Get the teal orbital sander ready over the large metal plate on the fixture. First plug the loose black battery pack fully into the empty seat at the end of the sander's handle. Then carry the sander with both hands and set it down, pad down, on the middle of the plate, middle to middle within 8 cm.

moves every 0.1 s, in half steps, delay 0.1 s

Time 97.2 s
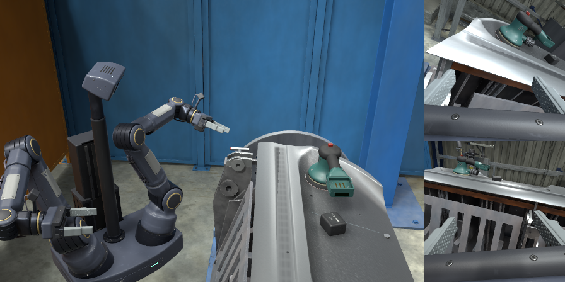C528 R419695498598507516517481403110e346675563 L514696645589529465479459411110e427677596

hold
R500496500 L500496500
R500488500e500488500 L500488500e500488500
R500474502e500474500 L500476500e500474500
R502462502e500460500 L502462502e500460500
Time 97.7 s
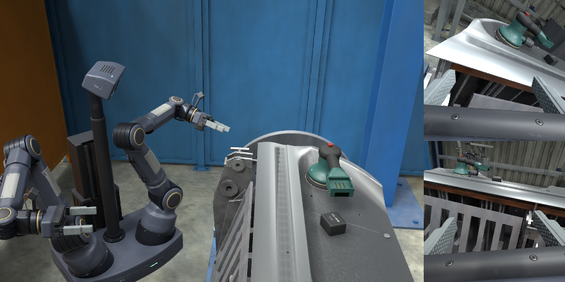C528 R419693498598507516517481403110e346674563 L514694645589529465479459411110e427677596

R502454502e500458500 L502454502e500458500
R500446500e500456502 L500446502e500456500
R500448500e500458502 L500450500e500458500
R500452500e500458500 L500454500e500458500
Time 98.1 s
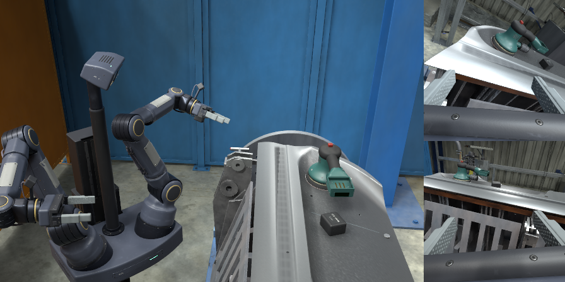C528 R419683498598507516517481403110e346666564 L514684645589529465479459411110e427668596

R500458502e500458500 L502458500e500456500
R500460502e500456500 L500460502e500456500
R502456502e500456500 L500458502e500456500
R502456500e500458500 L500456500e500458500
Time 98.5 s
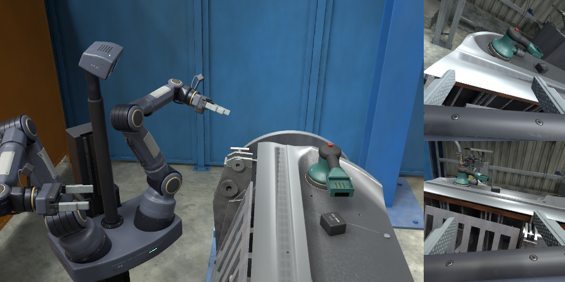C528 R419674498598507516517481403110e346657564 L514675645589529465479459411110e427659596

R500456500e500458500 L502456500e500458500
R500458500e500456500 L502458500e500456500
R500456500e500456500 L500456502e500456500
R500458500e500456500 L500458502e500456500
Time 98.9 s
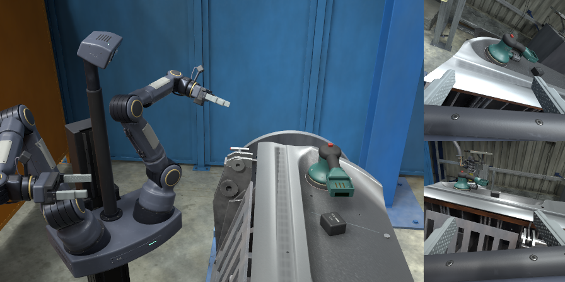C528 R419665498598507516517481403110e346648564 L515666645589529465479459411110e427650596

R500456502e500456500 L500458502e500456500
R502458502e500456500 L502458500e500456500
R502458502e500456500 L500460500e500456500
R500466500e500454498 L500466500e500456500
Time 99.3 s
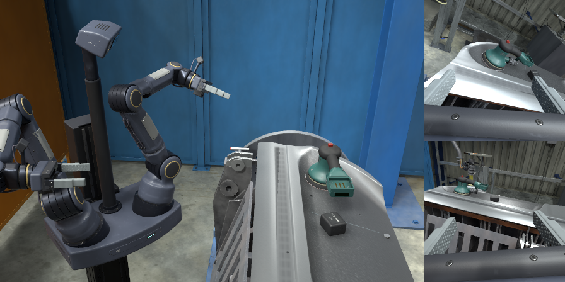C528 R419656498598507516517481403110e346639564 L515657645589529465479459411110e427641596

R500478500e500466498 L500478502e500466500
hold
hold
hold
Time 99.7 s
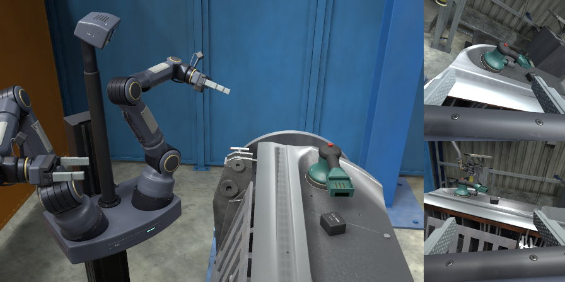C528 R419652498598507516517481403110e346632563 L514654645589529465479459411110e427634596

hold
hold
R509502509 L510510499503506508460
R521506516502500502500 L518522496507512517460
R534508525502498502500 L526530496510516523460
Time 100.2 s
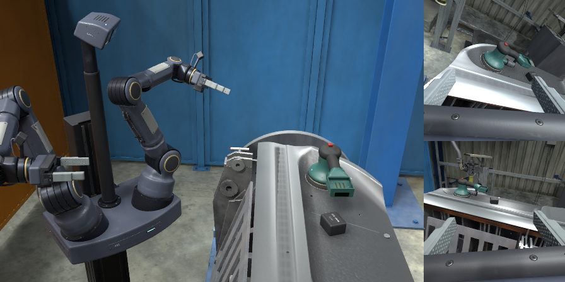C528 R419652498598507516517481403110e346632564 L515654645588531464479459411110e428634597

R539510532502498504500 L528534497514518527500
R543514534504498504500 L529534495515522530500
R547516534504498504500 L529532495518522528467
R547516534504498504500 L527528494518522526500
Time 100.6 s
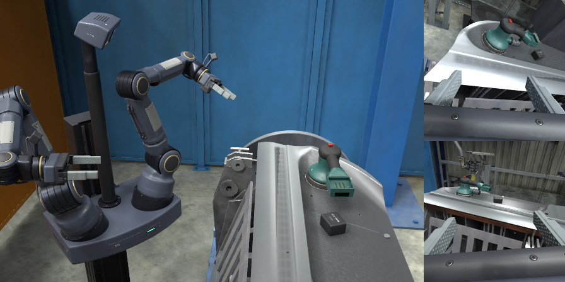C528 R427655504598509518519483403110e345633566 L520661644575550457474463411085e434631603

R547514536504498504500 L527526492520522526500
R547514536504498504500 L527524494520524524500
R547514536 L527522494520524522500
R545514534504498502500 L529520495520524520500
